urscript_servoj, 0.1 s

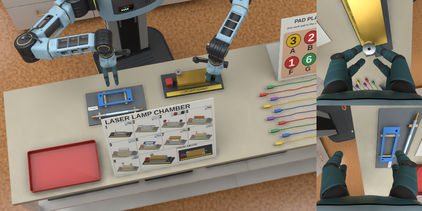R joints 99 62 -77 130 -74 103 -97, 348 -196 935, 1 0 -100, 98 -21 1, 112, tips 19 -66 131, 19 66 131, -19 66 131, -19 -66 131. L joints 96 43 -87 91 -86 97 -163, 514 195 893, 0 0 -100, -86 52 0, 24, tips 18 19 132, 19 -21 132, -19 -18 131, -19 18 131. Torso joints 562. Base. Camera 1239 -310 2625, -36 13 -92, 36 93 -1
servoj([1.7235, 1.0806, -1.3416, 2.2733, -1.2838, 1.7945, -1.7013]) # right
rq_move(0) # right
set_thumb([0.019, -0.066, 0.131]) # right
set_index([0.019, 0.066, 0.131]) # right
set_middle([-0.019, 0.066, 0.131]) # right
set_ring([-0.019, -0.066, 0.131]) # right
servoj([1.6742, 0.7463, -1.5135, 1.5838, -1.5002, 1.6942, -2.8405]) # left
rq_move(200) # left
set_thumb([0.018, 0.019, 0.132]) # left
set_index([0.019, -0.021, 0.132]) # left
set_middle([-0.019, -0.018, 0.131]) # left
set_ring([-0.019, 0.018, 0.131]) # left
set_torso([0.562])
set_base([0.000, 0.000, 0.0000])

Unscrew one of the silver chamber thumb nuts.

servoj([1.7232, 1.0812, -1.3417, 2.2730, -1.2840, 1.7943, -1.7022]) # right
servoj([1.6748, 0.7570, -1.5151, 1.6017, -1.4973, 1.6945, -2.6080]) # left
rq_move(238) # left
set_thumb([0.018, 0.005, 0.126]) # left
set_index([0.019, -0.003, 0.124]) # left
set_middle([-0.019, -0.002, 0.124]) # left
set_ring([-0.019, 0.002, 0.124]) # left
set_base([0.000, 0.000, 0.0002])
